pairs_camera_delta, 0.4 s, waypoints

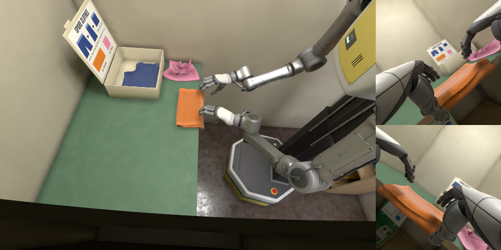R 114 -194 1073, -65 50 56, -72 -18 -67, 81, tips 11 2 134, 25 100 135, 7 100 135, -11 100 131. L 108 -49 990, -66 16 74, 68 56 48, 86, tips 10 0 134, 25 -101 136, 7 -102 136, -11 -102 132. Base. Camera 1654, 3 -50 -87

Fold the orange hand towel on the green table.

R: position x=-10 y=-9 z=+1 rotation rx=+1.6 ry=+6.1 rz=-1.7 grip=-26 thumb thumb_x=+2 thumb_y=+15 thumb_z=+0 index index_x=+0 index_y=-12 index_z=+0 middle middle_x=+0 middle_y=-11 middle_z=+0 ring ring_x=+0 ring_y=-11 ring_z=+0 | L: position x=+0 y=+0 z=+0 grip=-1 thumb thumb_x=+0 thumb_y=+0 thumb_z=+0 index index_x=+0 index_y=+0 index_z=+0 middle middle_x=+0 middle_y=+0 middle_z=+0 ring ring_x=+0 ring_y=-1 ring_z=+0 | base forward=+0 left=+0 turn_left=+0.0
